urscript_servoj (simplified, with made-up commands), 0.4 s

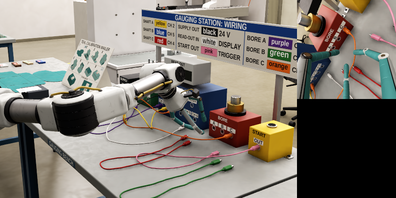R joints 119 62 -99 90 -95 54 17, 786 -293 928, 66 16 -73, -71 -17 -68, 44, tips 0 -29 199, 24 14 199, -24 13 199. Torso joints 183. Base. Camera 61 -1521 1447, 38 88 -28, 92 -40 -1
servoj([2.0753, 1.0806, -1.7212, 1.5629, -1.6512, 0.9391, 0.3012])
rq_move(191)
set_thumb([0.000, -0.029, 0.199])
set_index([0.024, 0.014, 0.199])
set_middle([-0.024, 0.013, 0.199])
set_torso([0.183])
set_base([0.000, 0.000, 0.0000])

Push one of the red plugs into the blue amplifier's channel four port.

servoj([2.1177, 1.0066, -1.7590, 1.7010, -1.7037, 1.0598, 0.5295])
rq_move(192)
set_thumb([0.000, -0.028, 0.199])
set_index([0.025, 0.014, 0.199])
set_middle([-0.025, 0.013, 0.199])
set_torso([0.185])
set_base([0.000, 0.000, -0.0004])
